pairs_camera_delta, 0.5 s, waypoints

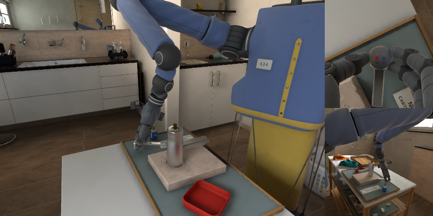R -91 136 837, -36 86 37, 9 -36 93, 34, tips 0 -28 176, 15 30 178, -15 28 178. Camera 1231, -1 -94 -35

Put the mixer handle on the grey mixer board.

position x=+1 y=+25 z=+9 rotation rx=-0.1 ry=+0.4 rz=+0.1 grip=-15 thumb thumb_x=+0 thumb_y=+31 thumb_z=-14 index index_x=+0 index_y=-26 index_z=-9 middle middle_x=+0 middle_y=-25 middle_z=-9
